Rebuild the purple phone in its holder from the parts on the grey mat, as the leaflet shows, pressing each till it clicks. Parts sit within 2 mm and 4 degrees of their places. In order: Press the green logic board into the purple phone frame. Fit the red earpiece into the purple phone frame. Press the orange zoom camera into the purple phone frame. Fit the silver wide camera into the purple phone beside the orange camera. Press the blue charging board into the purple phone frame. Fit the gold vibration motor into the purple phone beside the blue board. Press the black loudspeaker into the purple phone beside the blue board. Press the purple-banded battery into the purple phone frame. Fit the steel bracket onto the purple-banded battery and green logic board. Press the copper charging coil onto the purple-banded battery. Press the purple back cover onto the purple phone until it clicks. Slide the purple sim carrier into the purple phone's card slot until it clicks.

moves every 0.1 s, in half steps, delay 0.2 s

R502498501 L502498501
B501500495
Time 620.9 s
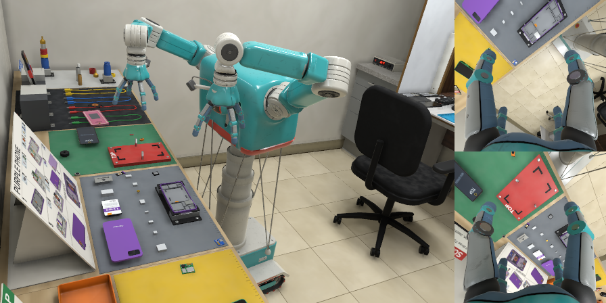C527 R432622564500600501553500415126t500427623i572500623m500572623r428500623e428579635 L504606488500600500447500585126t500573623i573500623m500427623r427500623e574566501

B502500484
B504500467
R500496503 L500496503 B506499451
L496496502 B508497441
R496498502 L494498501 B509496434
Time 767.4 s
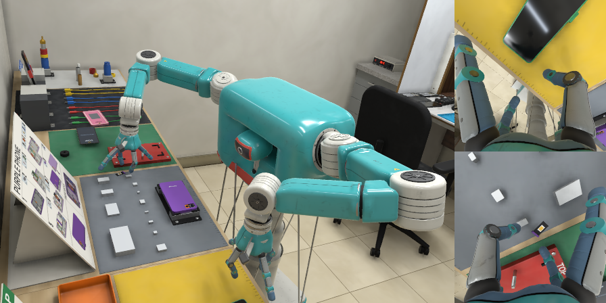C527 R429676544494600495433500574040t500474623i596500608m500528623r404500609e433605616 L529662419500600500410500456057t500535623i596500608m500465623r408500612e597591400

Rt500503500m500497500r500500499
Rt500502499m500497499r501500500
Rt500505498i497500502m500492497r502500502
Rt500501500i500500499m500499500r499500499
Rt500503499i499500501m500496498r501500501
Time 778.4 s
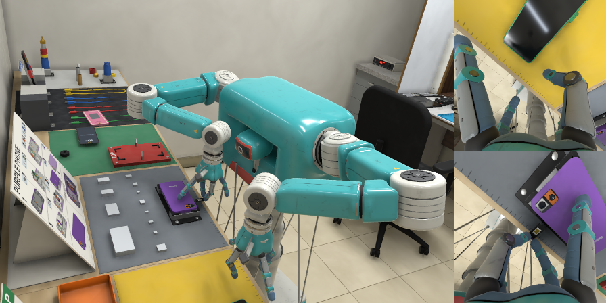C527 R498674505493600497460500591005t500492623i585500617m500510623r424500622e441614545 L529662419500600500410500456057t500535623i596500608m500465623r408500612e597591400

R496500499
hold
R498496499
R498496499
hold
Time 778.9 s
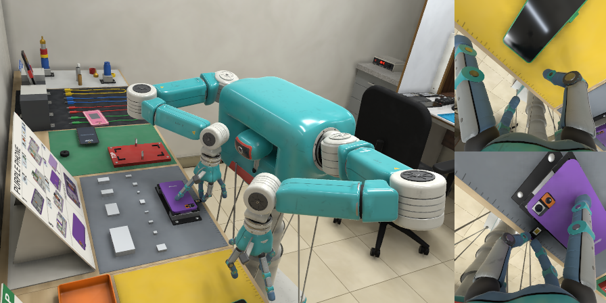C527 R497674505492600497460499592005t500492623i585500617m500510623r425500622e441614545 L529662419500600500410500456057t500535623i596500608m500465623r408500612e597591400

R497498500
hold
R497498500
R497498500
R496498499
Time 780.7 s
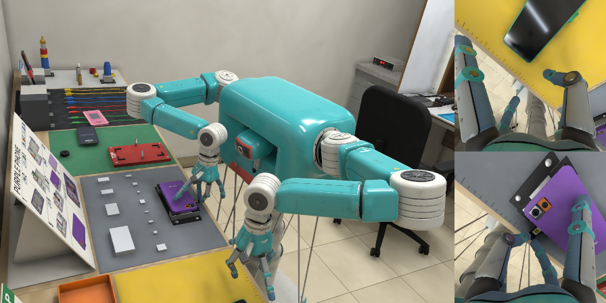C527 R496674504493600497459500591005t500492623i585500617m500510623r424500622e440614546 L529662419500600500410500456057t500535623i596500608m500465623r408500612e597591400

R492498497r501500500
R491498499
R491498499m500471477
R494498498t500522485
hold
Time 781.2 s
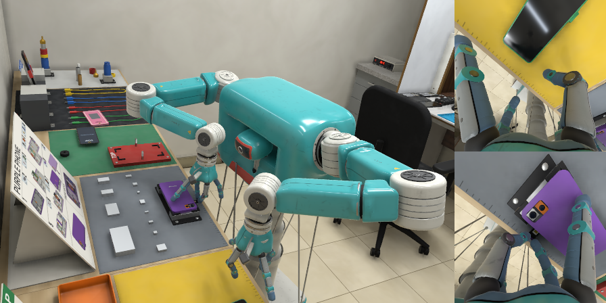C527 R494674503493600497459500591005t500491623i585500617m500509623r425500622e440614547 L529662419500600500410500456057t500535623i596500608m500465623r408500612e597591400

hold
Rt500521485m500471478
Rt500516489i502500499m500477484r495500498
Rt500504496i505500496m500492494r486500492
Rt500495499i509500492m500504499
Rt500493500i509500492m500506500r486500491
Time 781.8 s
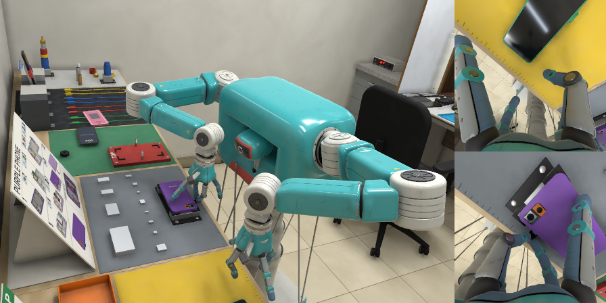C527 R493674503493600497459500591005t500491623i587500616m500509623r420500620e440614547 L529662419500600500410500456057t500535623i596500608m500465623r408500612e597591400

Rt500493501i509500493m500508501r489500492
Rt500496501m500505501
R508498503498500503500t500499500i506500495m500502500
R511500505495500507500t500501500i503500497r498500498
R515500506494500508500m500499500
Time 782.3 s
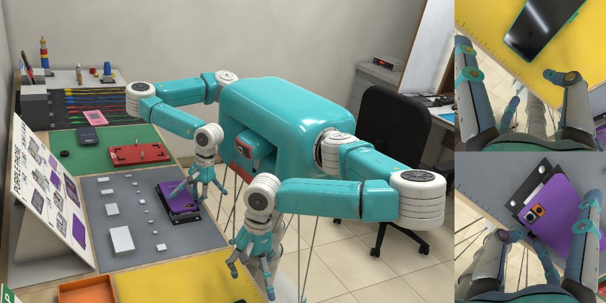C527 R494674503492600497460500592019t500484623i595500610m500516623r405500610e440614547 L529662419500600500410500456057t500535623i596500608m500465623r408500612e597591400

R515502506496500509500
R511500505
hold
hold
Rt500503500m500497500
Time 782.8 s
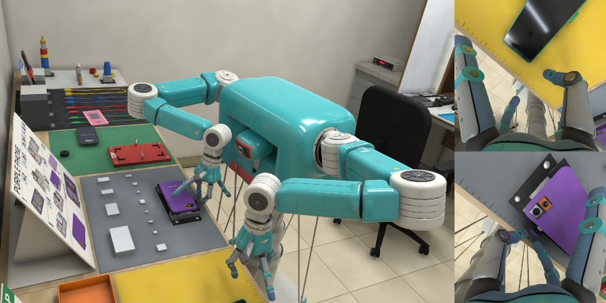C527 R496675504486599494460500591017t500485623i596500608m500515623r405500610e442613544 L529662419500600500410500456057t500535623i596500608m500465623r408500612e597591400

R502502501499500502500t500505500m500496500
R502506501498500503500t500505500m500496500
R502506501499500504500t500505500m500495500
R502502501t500505500m500495500
R500500500t500505500m500495500
R498498499t500505500m500495500
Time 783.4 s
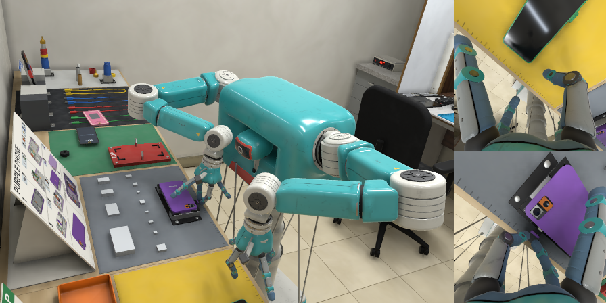C527 R496676504484598493460500591006t500491623i596500608m500510623r405500610e442614543 L529662419500600500410500456057t500535623i596500608m500465623r408500612e597591400

R494498498m500495500
R492496497t500504498i499500501m500495497r499500499
R492498497t500508495i497500503m500489493r501500501
R491498496i495500504m500489493r504500503
R489498495t500509495i495500504m500488493r506500505
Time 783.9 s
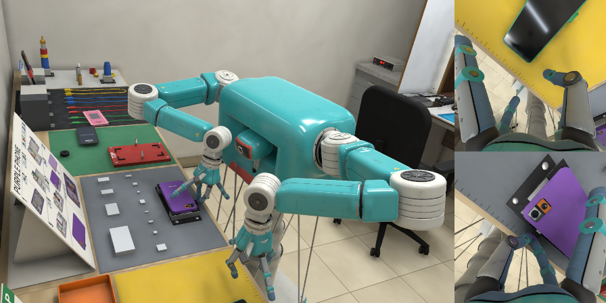C527 R495676504484599493460500591000t500496623i596500609m500506623r406500610e442614544 L529662419500600500410500456057t500535623i596500608m500465623r408500612e597591400

R486496495t500509495i495500504m500486492r506500504
R485496494t500510495i495500504m500485492r505500504
R486498492i495500504r505500504
R486498492i494500504r506500504
R485498494i494500504m500485491r503500502
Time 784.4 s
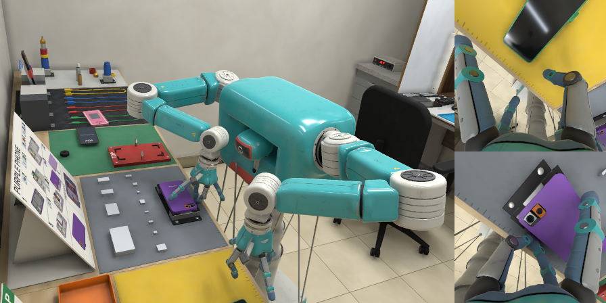C527 R493677503484599493459500591000t500497623i589500615m500506623r413500616e441614545 L529662419500600500410500456057t500535623i596500608m500465623r408500612e597591400

R480496493m500486492
R477496491i496500502
R474498489t500509495i498500501
R498498499499502502500i498500501
Ri498500501
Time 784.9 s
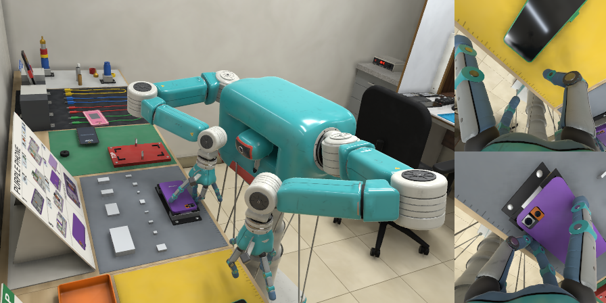C527 R492676502486599494459500591000t500497623i581500619m500505624r416500618e440613546 L529662419500600500410500456057t500535623i596500608m500465623r408500612e597591400

Rm500487492
Rt500508495
R496498499
Rt500509495i499500500r499500499
R499494502t500507495m500488493 Le502510501
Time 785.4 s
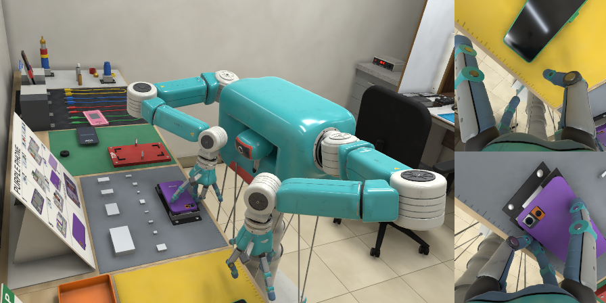C527 R493677503485599493459500591000t500497623i580500620m500505624r416500618e441614546 L529662419500600500410500456057t500535623i596500608m500465623r408500612e597591400

R507488505t500496499i506500496m500500497r495500496
R513476506499500502500t500482500i513500492m500516499r491500494
R514450505499500502500t500474501i514500491m500524500r490500492
R502434511501500498500t500480500i510500493r492500493
R479428522505500493500i507500494
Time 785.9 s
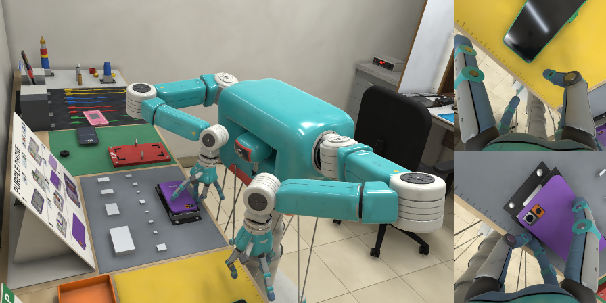C527 R494673503485599493459500591012t500486623i587500616m500511622r410500614e441611544 L529662419500600500410500456057t500535623i596500608m500465623r408500612e597592400

R460434533505500489500
R445450540505500486500r499500499
R441464542506500487500
R445472540505500489500r500500501
R450476536504500491500
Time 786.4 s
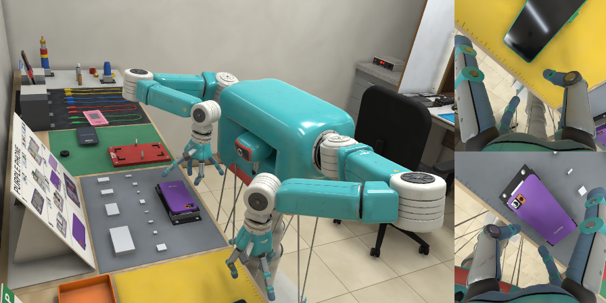C527 R485657511493600496460501591044t500471623i596500609m500529623r404500608e433604561 L529662419500600500410500456057t500535623i596500608m500465623r408500612e597592400

R458480532r499500500
R463482528501500498500
R472486522
R482490515
R493494507
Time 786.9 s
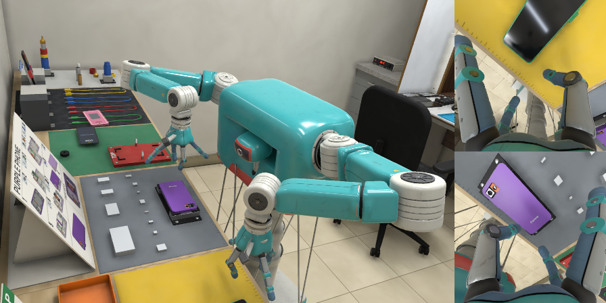C527 R473652519499600499460501591045t500471623i596500608m500529623r404500609e429603577 L529662419500600500410500456057t500535623i596500608m500465623r408500612e597592400

hold
hold
hold
hold
hold
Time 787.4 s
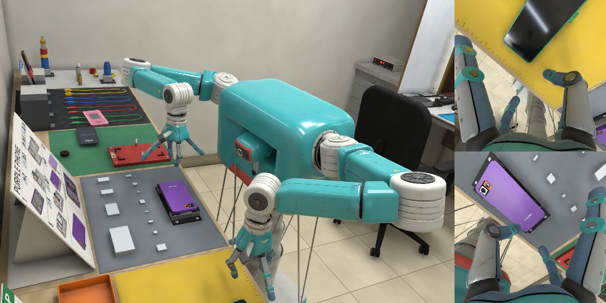C527 R471651520499600499459500591045t500471623i596500608m500529623r405500609e429603579 L529662419500600500410500456057t500535623i596500608m500465623r408500612e597592400

hold
hold
hold
hold
hold
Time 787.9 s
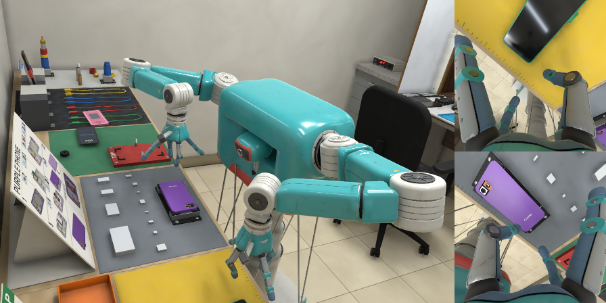C527 R471651520499600499459500591045t500471623i596500608m500529623r405500609e429603579 L529662419500600500410500456057t500535623i596500608m500465623r408500612e597592400

done
